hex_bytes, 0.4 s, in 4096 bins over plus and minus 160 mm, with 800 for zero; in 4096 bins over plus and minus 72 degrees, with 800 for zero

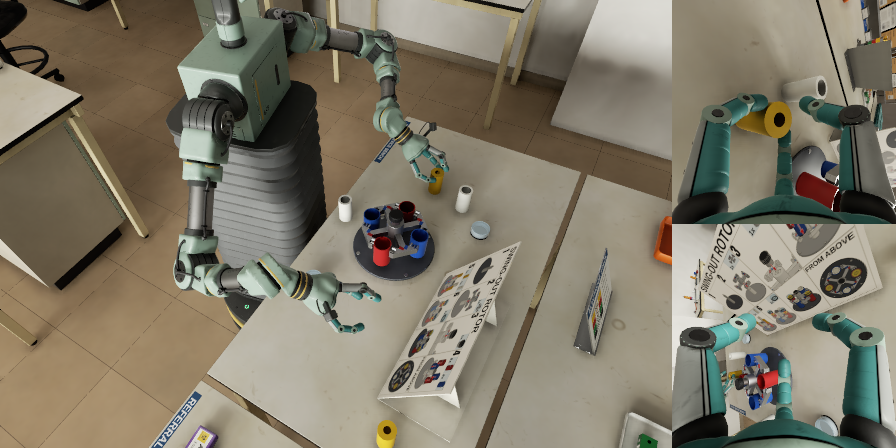R 21 929 512, 82 57 0, -57 82 0, 72, tips 0 -44 147, 38 22 146, -38 23 146. L 286 1067 1073, 69 60 -40, 52 -80 -30, 44, tips 0 28 146, 27 -14 147, -27 -15 147. Base. Camera 1159, -3 78 63, 100 4 0

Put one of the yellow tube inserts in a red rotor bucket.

8008008008008008007DB800800800800800800800800800800800800800800800DB38007A97D97778467C187383F7C6800800800
